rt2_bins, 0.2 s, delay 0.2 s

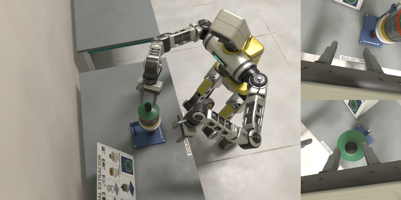R 569 33 345, 31 25 -92, 64 -76 1, 52. L 524 216 270, 42 -15 -90, -34 -94 0, 64. Base. Camera 839 631 1482, -22 -46 -86, -86 52 -6

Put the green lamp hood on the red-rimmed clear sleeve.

0 125 113 145 146 107 127 47 128 128 128 128 128 128 107 128 128 128
